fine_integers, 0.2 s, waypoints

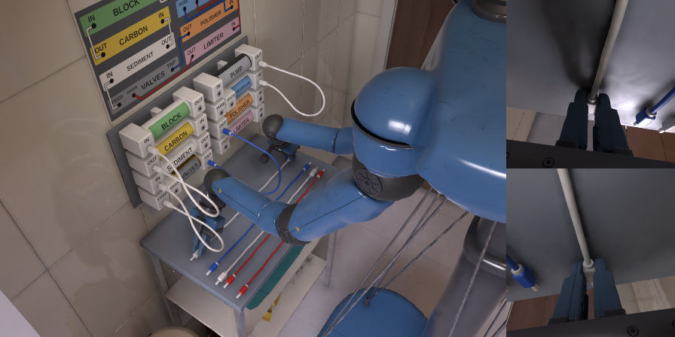R 560 -255 757, -1 -42 -91, 100 -1 0, 13. L 566 232 758, 1 51 -86, -100 1 -1, 13. Base. Camera -60 728 1831, 45 -56 -70, -81 -59 -5
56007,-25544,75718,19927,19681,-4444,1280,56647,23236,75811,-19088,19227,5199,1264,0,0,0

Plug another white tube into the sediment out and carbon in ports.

55882,-25553,76481,19834,19762,-4426,0,56663,23235,76574,-18996,19303,5177,0,-4,4,-1
